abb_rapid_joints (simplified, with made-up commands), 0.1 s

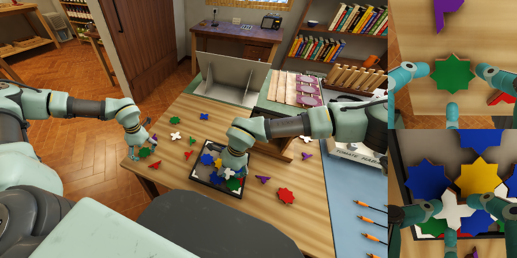R joints 96 7 -119 104 -112 72 -72, 414 16 44, 0 0 -100, 85 -53 0, 41, tips 0 -23 144, 28 13 146, -29 14 146. L joints 95 73 -121 117 -124 77 -36, 370 399 29, 0 0 -100, 49 -87 0, 67, tips 0 41 146, 36 -20 147, -36 -21 147. Torso joints 369. Base. Head 23 47. Camera 99 34 603, 62 26 -74, 39 -92 0
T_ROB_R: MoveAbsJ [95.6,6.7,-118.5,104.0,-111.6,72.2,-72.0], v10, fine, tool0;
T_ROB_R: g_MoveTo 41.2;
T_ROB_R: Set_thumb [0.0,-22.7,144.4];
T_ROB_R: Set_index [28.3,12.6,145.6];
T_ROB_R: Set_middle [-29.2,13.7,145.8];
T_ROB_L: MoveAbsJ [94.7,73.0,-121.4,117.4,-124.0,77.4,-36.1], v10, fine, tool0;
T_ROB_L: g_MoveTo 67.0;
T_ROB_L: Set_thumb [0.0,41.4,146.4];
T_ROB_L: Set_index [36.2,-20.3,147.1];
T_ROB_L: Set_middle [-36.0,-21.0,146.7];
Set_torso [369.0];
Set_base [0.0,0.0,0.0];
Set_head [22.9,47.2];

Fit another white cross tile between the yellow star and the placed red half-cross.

T_ROB_R: MoveAbsJ [95.6,6.8,-118.5,103.8,-111.5,72.3,-71.8], v20, fine, tool0;
T_ROB_R: g_MoveTo 26.6;
T_ROB_R: Set_thumb [0.0,-21.9,144.2];
T_ROB_R: Set_index [18.5,10.8,142.7];
T_ROB_R: Set_middle [-18.2,10.4,142.5];
T_ROB_L: MoveAbsJ [94.5,72.9,-121.3,117.3,-124.0,77.3,-36.0], v10, fine, tool0;
T_ROB_L: g_MoveTo 62.3;
T_ROB_L: Set_thumb [0.0,37.4,146.4];
T_ROB_L: Set_index [31.2,-18.3,146.1];
T_ROB_L: Set_middle [-32.0,-19.0,146.7];
